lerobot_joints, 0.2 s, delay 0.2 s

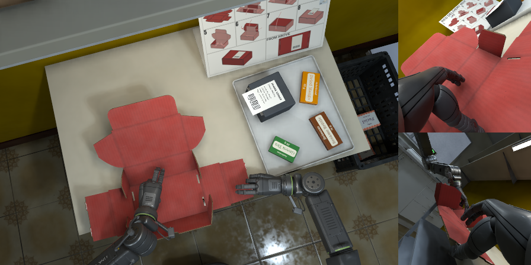R joints 42 50 -51 60 151 -73 -102, 540 -249 13, 15 69 -71, 16 69 71, 48, tips 13 9 104, 20 70 105, 5 70 106, -8 34 55, -18 33 50. L joints 57 26 -72 95 18 -57 56, 609 12 27, 30 -10 -95, -90 31 -32, 81, tips 11 10 102, 20 -89 104, 5 -90 105, -8 -34 56, -18 -33 50. Torso joints 601. Base. Camera 539 -101 1052, 20 -4 -98, -21 -98 0
{"right_j1.pos": 42.4, "right_j2.pos": 49.6, "right_j3.pos": -50.7, "right_j4.pos": 60.2, "right_j5.pos": 150.8, "right_j6.pos": -72.7, "right_j7.pos": -102.4, "right_grip.pos": 60, "right_thumb_x.pos": 12.8, "right_thumb_y.pos": 8.9, "right_thumb_z.pos": 104.4, "right_index_x.pos": 20.3, "right_index_y.pos": 69.9, "right_index_z.pos": 105.2, "right_middle_x.pos": 5.4, "right_middle_y.pos": 69.6, "right_middle_z.pos": 105.5, "right_ring_x.pos": -8.2, "right_ring_y.pos": 33.7, "right_ring_z.pos": 55.4, "right_little_x.pos": -18.0, "right_little_y.pos": 32.9, "right_little_z.pos": 50.0, "left_j1.pos": 57.4, "left_j2.pos": 26.3, "left_j3.pos": -71.8, "left_j4.pos": 95.3, "left_j5.pos": 18.0, "left_j6.pos": -57.0, "left_j7.pos": 55.8, "left_grip.pos": 100, "left_thumb_x.pos": 11.2, "left_thumb_y.pos": 10.5, "left_thumb_z.pos": 102.3, "left_index_x.pos": 19.6, "left_index_y.pos": -89.0, "left_index_z.pos": 104.1, "left_middle_x.pos": 5.3, "left_middle_y.pos": -89.7, "left_middle_z.pos": 104.9, "left_ring_x.pos": -8.5, "left_ring_y.pos": -33.6, "left_ring_z.pos": 55.6, "left_little_x.pos": -18.0, "left_little_y.pos": -32.7, "left_little_z.pos": 49.9, "t1.pos": 600.9, "forward.pos": 0.0, "left.pos": 0.0, "turn_left.pos": 0.0}

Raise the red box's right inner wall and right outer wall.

{"right_j1.pos": 42.4, "right_j2.pos": 53.1, "right_j3.pos": -49.7, "right_j4.pos": 68.0, "right_j5.pos": 150.5, "right_j6.pos": -68.5, "right_j7.pos": -97.6, "right_grip.pos": 60, "right_thumb_x.pos": 12.9, "right_thumb_y.pos": 9.0, "right_thumb_z.pos": 104.4, "right_index_x.pos": 20.3, "right_index_y.pos": 70.1, "right_index_z.pos": 105.2, "right_middle_x.pos": 5.4, "right_middle_y.pos": 69.4, "right_middle_z.pos": 104.7, "right_ring_x.pos": -8.2, "right_ring_y.pos": 33.7, "right_ring_z.pos": 55.4, "right_little_x.pos": -17.8, "right_little_y.pos": 32.9, "right_little_z.pos": 50.1, "left_j1.pos": 56.3, "left_j2.pos": 26.3, "left_j3.pos": -71.9, "left_j4.pos": 95.0, "left_j5.pos": 15.8, "left_j6.pos": -55.8, "left_j7.pos": 57.0, "left_grip.pos": 100, "left_thumb_x.pos": 14.7, "left_thumb_y.pos": 10.5, "left_thumb_z.pos": 102.3, "left_index_x.pos": 19.6, "left_index_y.pos": -89.0, "left_index_z.pos": 104.1, "left_middle_x.pos": 5.3, "left_middle_y.pos": -89.7, "left_middle_z.pos": 104.9, "left_ring_x.pos": -8.5, "left_ring_y.pos": -33.5, "left_ring_z.pos": 55.6, "left_little_x.pos": -17.7, "left_little_y.pos": -32.4, "left_little_z.pos": 49.4, "t1.pos": 600.2, "forward.pos": 0.1, "left.pos": 0.1, "turn_left.pos": 0.0}
